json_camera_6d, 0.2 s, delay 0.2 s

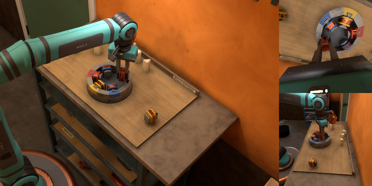R -70 -100 1484, -5 65 76, -97 -22 13, 24. Camera 1197, 5 -65 -76
{"arm": {"position": [-0.070, -0.100, 1.484], "rotation": [-0.247, 0.727, -0.641, -0.968, -0.217, 0.127], "gripper": 0.024}}

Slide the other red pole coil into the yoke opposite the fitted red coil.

{"arm": {"position": [-0.071, -0.091, 1.494], "rotation": [-0.245, 0.728, -0.640, -0.969, -0.215, 0.125], "gripper": 0.000}}
